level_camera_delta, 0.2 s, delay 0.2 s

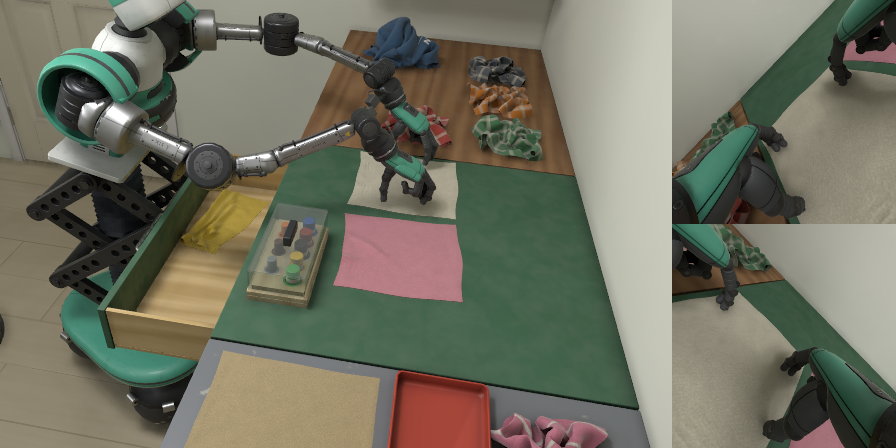R 193 777 1136, 0 100 1, 100 0 4, 75, tips 15 2 124, 24 91 126, 6 92 125, -10 40 66, -21 39 59. L 225 777 1326, 0 100 0, -93 0 37, 75, tips 15 -2 124, 23 -91 125, 7 -92 125, -10 -40 66, -22 -40 59. Base. Camera 1643, 3 60 80, 100 -5 0

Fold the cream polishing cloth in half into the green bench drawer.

R501506500t500500500i500500500m500500500r500500500l500500500 L500506500500500500501i500500500m500500500r500500499l500500500 B500500500
